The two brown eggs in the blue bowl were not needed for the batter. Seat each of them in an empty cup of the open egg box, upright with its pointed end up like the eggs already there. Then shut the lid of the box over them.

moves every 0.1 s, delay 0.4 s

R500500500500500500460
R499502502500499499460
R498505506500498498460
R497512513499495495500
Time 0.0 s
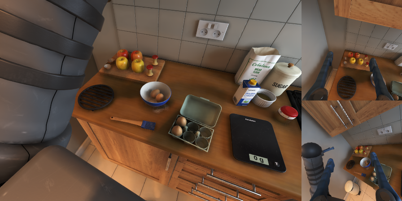C547 R551507300454527585584542533124e642547240 L427523380527543586595499470124e490485310

R495520521499492492460
R492529530498489488462
R490537538498487486500
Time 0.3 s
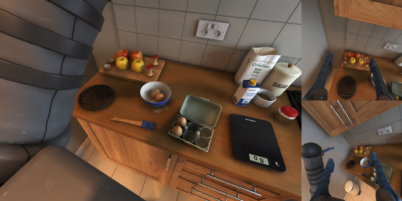C547 R551507300454527584584542533124e642547240 L427523380527543586595499470124e490485310

R487544542498486485500
R486549543498486485500
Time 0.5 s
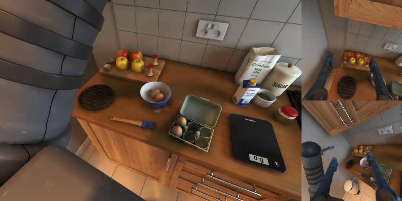C547 R551508302453528583585541535087e642548241 L427523380527543586595499470124e490485310

R485551542498486485500
R485553541499487485500
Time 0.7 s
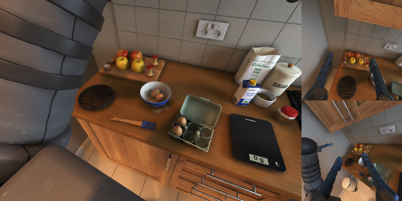C547 R550513307449532580585536539058e641550243 L427523380527543586595499470124e490485310

R484555538499488486500
R484556535499489487500
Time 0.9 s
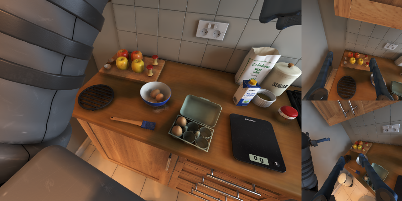C547 R548520314446538575584529546049e640553246 L427523380527543586595499470124e491485310

R482558530498489488500
R481560525498490489500
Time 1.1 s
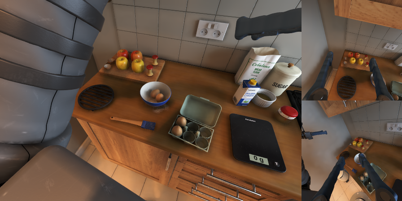C547 R545528321444544570582522553049e638556250 L427523380527543586595499470124e491485310

R480562521499490490500
R480562518499491490500
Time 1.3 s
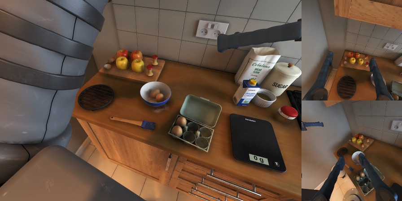C547 R543538328442549565579515559049e636559253 L427523380527543586595499470124e491485310

R481562519499492491500e485523515
R481561521499492491500
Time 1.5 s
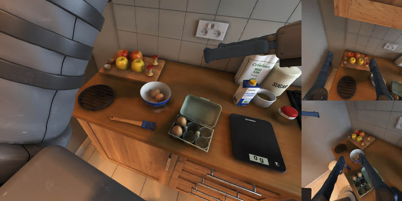C547 R540547333442554561576510564049e634562257 L427523380527543586595499470124e491485310

R482560526499493492500
R482558530499494493500
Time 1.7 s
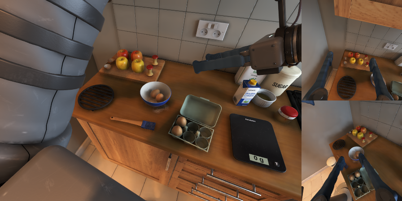C547 R536558337442558557573507568049e632565259 L427523380527543586595499470124e491485310

R483557533499495494500
R483557535500495494500
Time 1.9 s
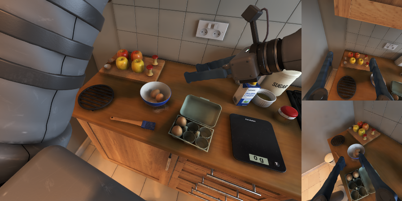C547 R533568340442562553569503572049e629568262 L427523380527543586595499470124e490485310

R485553533500496495500
R486548530500497496500
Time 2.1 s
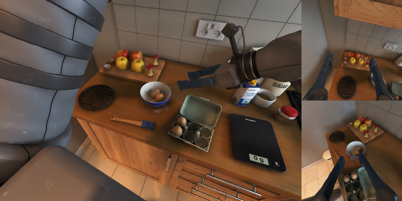C547 R530579345443565550566500575049e626572265 L427523380527543586595499470124e491485310

R489537524
R492527517500499498500
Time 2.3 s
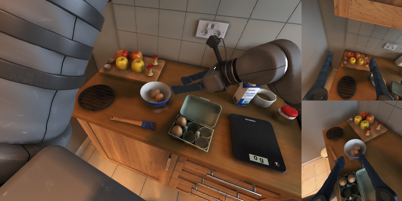C547 R527589350443567547563499578049e622575268 L427523380527543586595499470124e491485310

R495515510
hold
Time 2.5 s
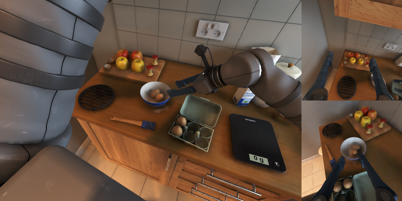C547 R524598356444569546561497580049e618578271 L427523380527543586595499470124e491485310

R500502502
hold
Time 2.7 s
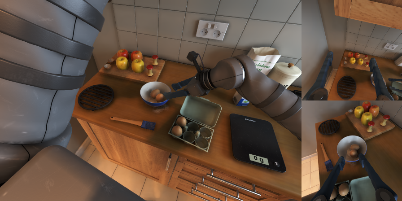C547 R522606361445570544559496580049e614581274 L427523380527543586595499470124e491485310

hold
R500500500
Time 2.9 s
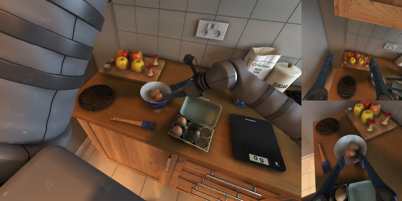C547 R521609363445571544559495581049e612582275 L427523380527543586595499470124e491485310

R496504503
R492509506499500500500
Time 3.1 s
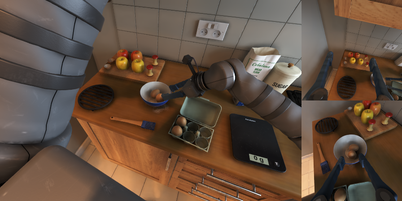C547 R520609363445571544559495581049e612582275 L427523380527543586595499470124e490485310

R486518511498500500500
R482524515497500500500
R481526515
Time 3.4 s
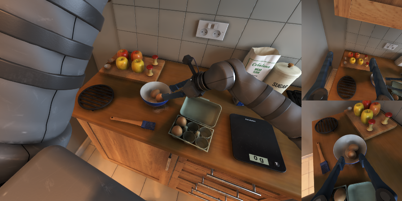C547 R521610363445571544559495581049e612582275 L427523380527543586595499470124e490485310

R483524513498500499500
R488516510
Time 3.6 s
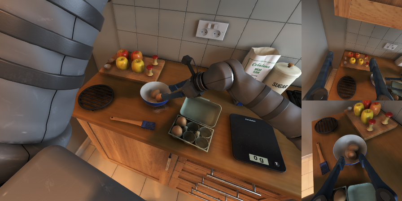C547 R519611364445571544559495581049e611583276 L427523380527543586595499470124e490485310

R493510506
R496505503
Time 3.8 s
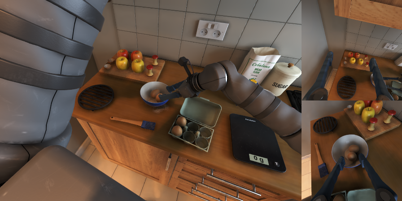C547 R517614366445572543559497581049e608584278 L427523380527543586595499470124e490485310

hold
R500501500
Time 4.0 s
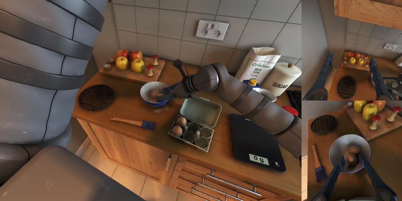C547 R514619369445572542559498581049e604585280 L427523380527543586595499470124e491485310

hold
hold
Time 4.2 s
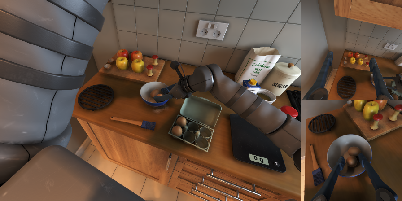C547 R512621370446573542559498581049e602586281 L427523380527543586595499470124e491485310

R500500500500500500483
hold
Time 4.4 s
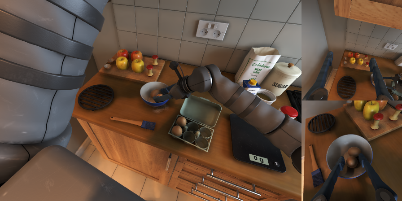C547 R511621370446573542559497581049e601586281 L427523380527543586595499470124e490485310

hold
hold
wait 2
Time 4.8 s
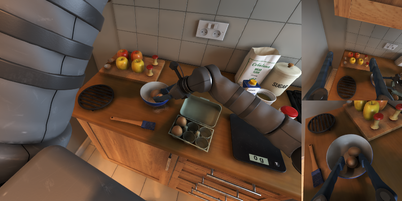C547 R512621370446573542559497581049e602586281 L427523380527543586595499470124e490485310

R500500500500500500496
hold
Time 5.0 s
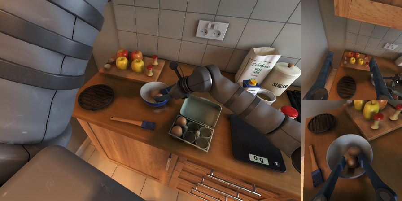C547 R511621370446573542559497581036e602586281 L427523380527543586595499470124e490485310

hold
R501497500
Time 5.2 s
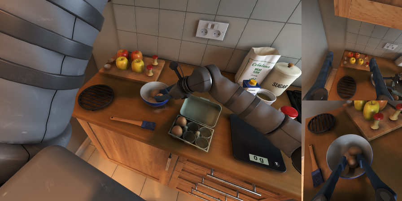C547 R511621370446573542559497581036e602586281 L427523380527543586595499470124e490485310

R502493499
R504485497
R507476493
R509464489
R511455485e516479498
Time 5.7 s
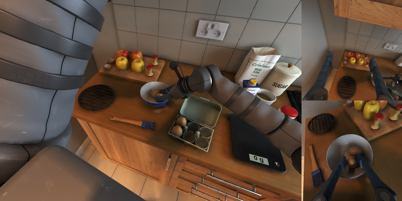C547 R512621370446573542559497581036e602586281 L427523380527543586595499470124e490485310

R513448480499500499500e518474497
R514445476
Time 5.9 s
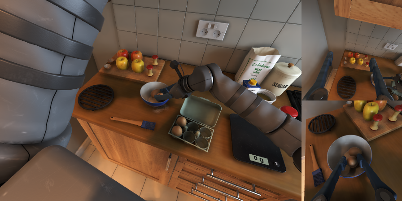C547 R512619370446573542559497581036e602585281 L427523380527543586595499470124e490485310

R515445472498500499500
R516448467498500499500
